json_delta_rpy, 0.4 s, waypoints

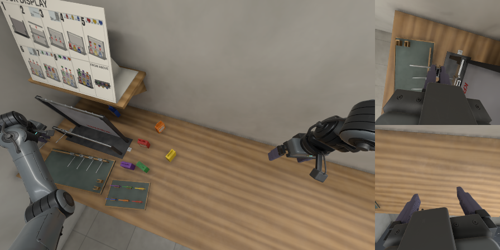R 391 -349 306, 0 0 -100, 0 -100 0, 94. L 449 734 170, 7 30 -95, 98 -18 2, 12. Head 4 62. Camera 224 4 826, 47 3 -88, 7 -100 0

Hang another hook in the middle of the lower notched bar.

{"right": {"position": {"x": 0.2, "y": -0.3, "z": 0.1}, "rotation": {"roll": 0.0, "pitch": 0.0, "yaw": -0.1}}, "left": {"position": {"x": 24.1, "y": -98.6, "z": 19.3}, "rotation": {"roll": -1.5, "pitch": 1.0, "yaw": -2.8}, "grip": 0.00}}
